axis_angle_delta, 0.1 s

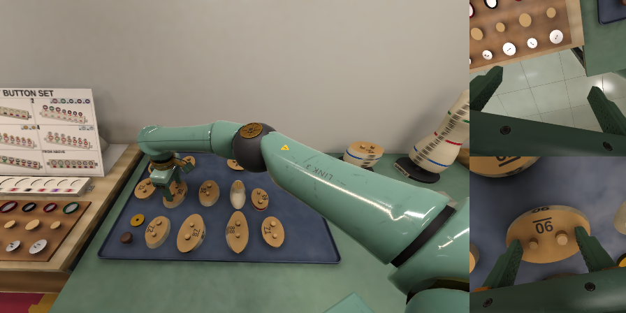R 598 12 33, 0 1 -100, -86 51 1, 68. L 518 387 261, 0 0 -100, -78 -62 0, 110. Base. Camera 168 -33 520, 69 -29 -67, -39 -92 0

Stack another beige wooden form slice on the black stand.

right position: 0.1 0.0 0.0; gripper: 2.8
left position: 0.0 0.0 0.0
base: 0.0 0.0 0.0
